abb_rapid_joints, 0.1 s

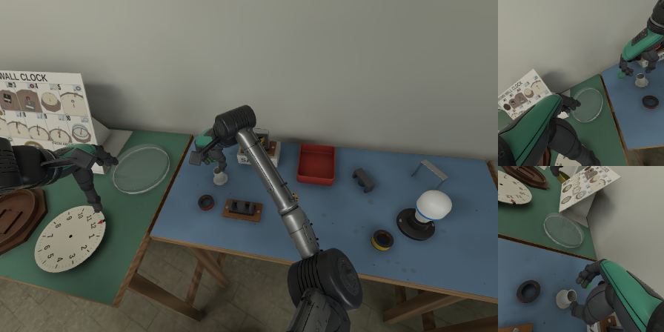R joints 47 31 -25 95 55 -82 -17, 577 -164 76, -1 -1 -100, 71 71 -1, 33, tips 16 23 124, 24 72 125, 6 71 124, -10 40 65, -21 39 59. L joints 98 39 -79 122 58 -94 79, 470 51 191, 0 1 -100, -100 0 0, 96, tips 15 12 123, 21 -106 124, 4 -106 125, -13 -107 122, -28 -104 102. Torso joints 215. Base. Camera 136 -278 617, 61 3 -79, -8 -99 -10
T_ROB_R: MoveAbsJ [47.1,31.4,-24.7,94.9,55.4,-81.6,-16.8], vmax, fine, tool0;
T_ROB_R: g_MoveTo 33.3;
T_ROB_R: Set_thumb [15.5,22.9,123.6];
T_ROB_R: Set_index [23.6,71.6,124.9];
T_ROB_R: Set_middle [6.4,70.7,124.3];
T_ROB_R: Set_ring [-9.7,40.4,64.9];
T_ROB_R: Set_little [-21.2,39.4,58.7];
T_ROB_L: MoveAbsJ [97.7,39.1,-78.6,122.4,58.0,-94.0,79.0], vmax, fine, tool0;
T_ROB_L: g_MoveTo 96.0;
T_ROB_L: Set_thumb [15.1,12.0,123.1];
T_ROB_L: Set_index [21.1,-105.7,124.2];
T_ROB_L: Set_middle [4.0,-106.3,125.3];
T_ROB_L: Set_ring [-12.5,-106.8,121.6];
T_ROB_L: Set_little [-28.1,-104.4,102.2];
Set_torso [215.2];
Set_base [0.0,0.0,0.0];

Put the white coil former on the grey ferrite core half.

T_ROB_R: MoveAbsJ [46.7,31.4,-24.7,94.9,55.2,-81.0,-17.0], vmax, fine, tool0;
T_ROB_R: g_MoveTo 38.1;
T_ROB_R: Set_thumb [15.1,20.5,125.0];
T_ROB_R: Set_index [23.6,73.5,124.9];
T_ROB_R: Set_middle [6.4,72.6,125.4];
T_ROB_R: Set_ring [-9.8,40.6,66.5];
T_ROB_R: Set_little [-21.0,39.7,59.4];
